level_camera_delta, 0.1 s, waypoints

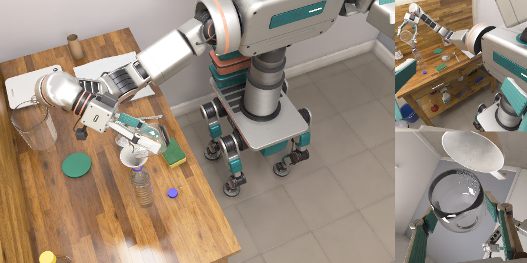R -115 822 571, 86 44 -25, -4 56 83, 79. L 500 678 898, -95 31 8, 19 32 93, 144. Camera 2018, -1 81 59, 100 1 0

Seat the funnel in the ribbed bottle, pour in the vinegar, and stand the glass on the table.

R510508498497500524489 L500500500
